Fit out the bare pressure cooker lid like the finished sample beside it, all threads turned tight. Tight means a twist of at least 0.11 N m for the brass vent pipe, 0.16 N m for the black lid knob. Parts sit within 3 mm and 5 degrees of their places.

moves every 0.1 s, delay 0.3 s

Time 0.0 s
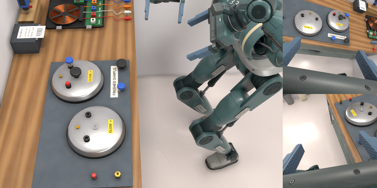C553 R515709498488551415401495511110e515743587 L530671435428567519509483598110e622673387

hold
B500501500
B501504501
B502507502
B503511504
B504515505
B504519506
B505522507
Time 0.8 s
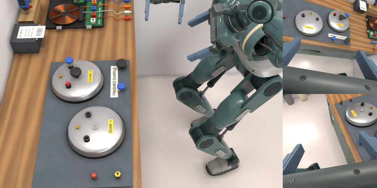C553 R515708497488551415401495511110e515743585 L530671434428567518509483598110e622673386

B506525508
B507528509
B507531510
B508533511
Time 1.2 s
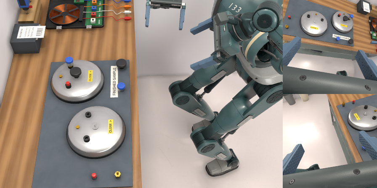C553 R515708489489551415401495509110e514743576 L531671426428567517508483598110e624673378

B508535511
B509536511
B509538512
B509539513
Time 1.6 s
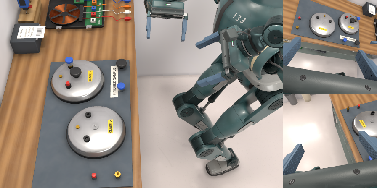C553 R516708474492551414400495506110e512743560 L534671411427567515505483598110e629673366

B509540513
B509540513
B509540512
B509540512
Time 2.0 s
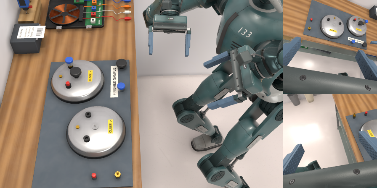C553 R518708452495551414400495503110e511743541 L538671390427567512501483599110e634673351

B510539512
B509538513
B509536512
B508534511
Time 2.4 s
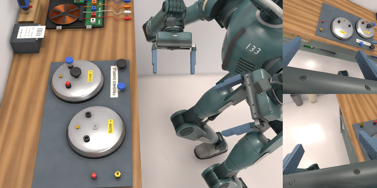C553 R521708432498551414400495499110e510743520 L544671371426567510498483598110e640673335

B508532510
B507530510
B506527509
B506525508
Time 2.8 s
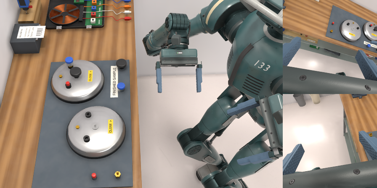C553 R524708415501551414400495496110e510743501 L548671355426567508494483598110e647673321

B505522507
B504518505
B503514504
B503510503
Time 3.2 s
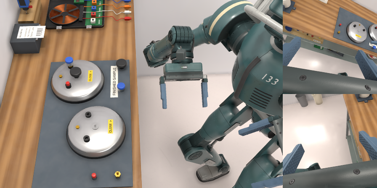C553 R527708401503551414400495493110e511743487 L553671341426567505492483598110e652673310

B502506503
hold
hold
hold
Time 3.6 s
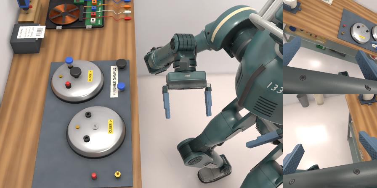C553 R529708392505551414401495491110e511743479 L556671332426567504490483598110e655673304

hold
hold
R487504496503503498460
R472510492506508496460
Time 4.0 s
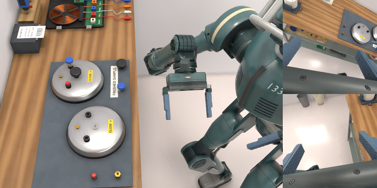C553 R529708391505551414401495491110e511743478 L556671332426567504490483598110e655673303

R455516488511515493460
R443520486515522490460
R436521484516527490460e489483481
R435522484515530491467e491485477
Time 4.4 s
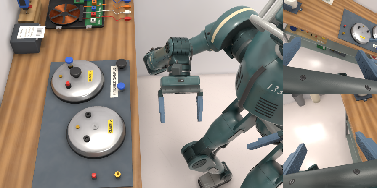C553 R521711389501556417400499499093e510742478 L556671332426567504490483598110e655673303

R435522484513532493500
R435521485512534495500
R435520485509535498500e491477478
R435521485507535500500e492476479
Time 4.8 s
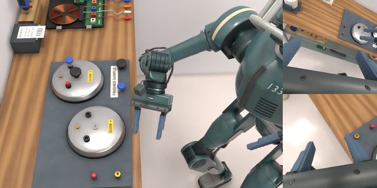C553 R494720383480574436408509538057e506735471 L556671332426567504490483598110e655673303

R438526485505534502500e495479479
R446531486503532504500e497481479
R463533491501524505500e498487487
R480530496500516504500e500496495
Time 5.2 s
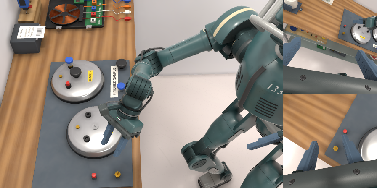C553 R467729377457582462438504578047e503727462 L556671332426567504490483598110e655673303

R494518499499508502500e501501499
R499507499e500501500
hold
hold
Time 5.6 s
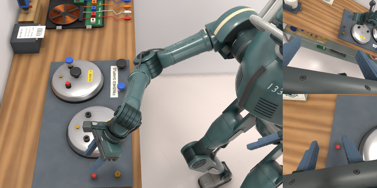C553 R453742375443580479465500594047e502721456 L556671332426567504490483598110e655673303

R499510502500500500486
R498523504
R498535505
R498540504e502510511
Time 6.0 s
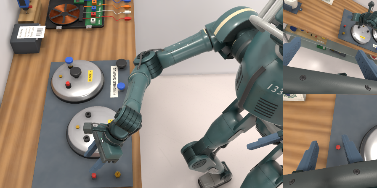C553 R453743374442579479466500594046e502721456 L556671332426567504490483598110e655673304

R498542504e502508510
R498538503
R500530501
R501520500
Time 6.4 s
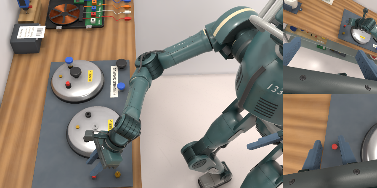C553 R452756376443579479466500594033e503726459 L556671332426567504490483598110e655673304

R500510500
hold
hold
hold
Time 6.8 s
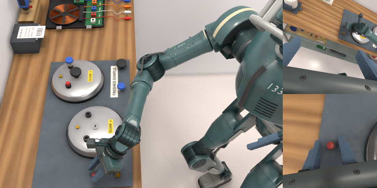C553 R452769377442579479466500594033e505730461 L556671332426567504490483598110e655673303

R501499500500500500467
hold
R500500500
hold
hold
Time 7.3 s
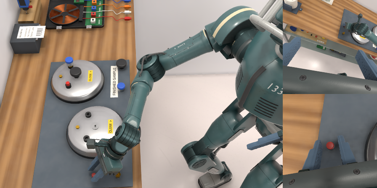C553 R452769377442579479466500594028e505730461 L556671332426567504490483598110e655673303

hold
R499496500
R499488500
R498476504500499500500
R497465511500497500500
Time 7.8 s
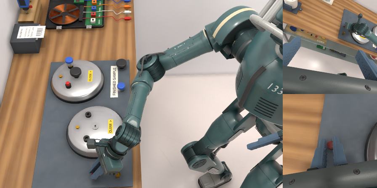C553 R452769377442579479466500594013e505730461 L556671332426567504490483598110e655673303

R494466525500494500500
R489476539500490500500
R486488549500488500500
R486495552500487500500
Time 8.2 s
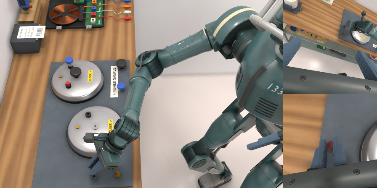C553 R451760379443579478464500593013e503727463 L556671332426567504490483598110e655673303

R488499546500489500500
R491500535500492500500
R495501521500496500500
hold
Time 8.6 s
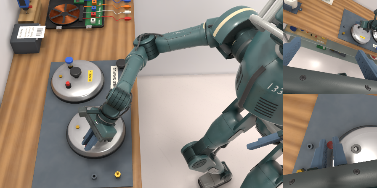C553 R446753398447579469450500586013e502724484 L556671332426567504490483598110e655673303

R499500501
hold
hold
R501506501
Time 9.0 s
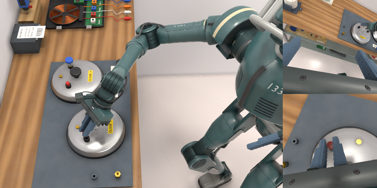C553 R444753408449579465444500583013e504723494 L556671332426567504490483598110e655673303

R501511502
R501512502
R500509501
R500507500
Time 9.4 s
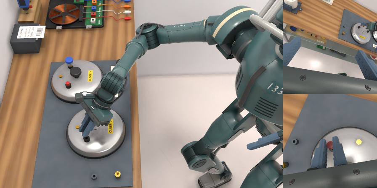C553 R444753408449579465444500583013e504723494 L556671332426567504490483598110e655673303

R500507500
R500508500
R500508500
hold
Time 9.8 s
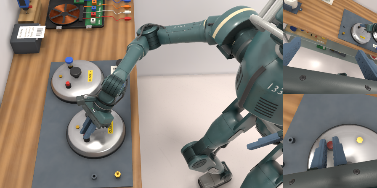C553 R444758409449579465444500583013e504725495 L556671332426567504490483598110e655673303

hold
hold
R500504500501500499514
hold
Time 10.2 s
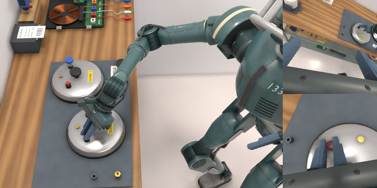C553 R444760409449579465444500583013e505726495 L556671332426567504490483598110e655673303

hold
hold
R501494499500499500500
R502485497
R509481490505495499509
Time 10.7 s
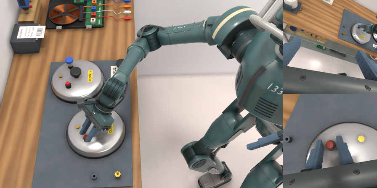C553 R444761409450579466444500583027e505726495 L556671332426567504490483598110e655673303

R519486479512488498500
R526494472518480496500
R529500470523473493500
R530501470525467491500
